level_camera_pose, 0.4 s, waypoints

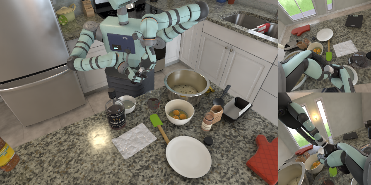R 7 564 741, 90 44 2, 1 3 -100, 0, tips 31 44 97, 17 32 90, 4 25 63. L -5 493 736, -55 83 2, -70 -48 54, 13, tips 10 -25 105, 18 -52 105, 4 -50 105. Camera 1687, -3 66 75, 100 5 0
R502641435590544502501503400000t500500500i500500500m500500500 L499623434445583502430452554013t500500500i500500500m500500500

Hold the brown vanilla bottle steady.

R502641435590544502501502400000t499507497i499495496m500500493 L499623434445583503427450546000t506484495i499511496m500504499
